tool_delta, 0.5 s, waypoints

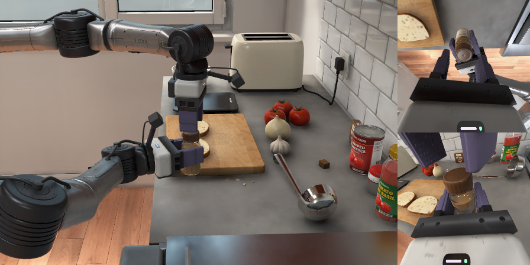R -11 493 988, 92 0 38, 38 0 -92, 42. L -16 418 985, 0 100 0, -17 0 -98, 54. Base. Camera 1516, 0 41 91, 100 0 0

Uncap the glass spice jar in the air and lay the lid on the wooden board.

R500500500500500500490 L500500528500500499500 B500499500
